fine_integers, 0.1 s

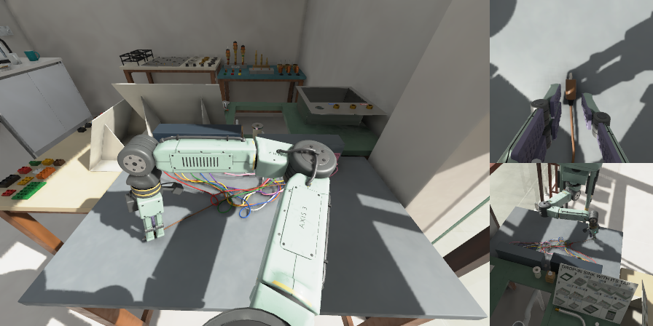R 531 269 35, -11 16 -98, 83 55 0, 27. Base. Camera 242 2 514, 77 2 -63, 2 -100 0
53118,26899,3453,-14070,-26161,-1319,2718,0,0,0

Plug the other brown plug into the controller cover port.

53110,26877,2374,-14092,-26141,-1350,2719,3,-2,0
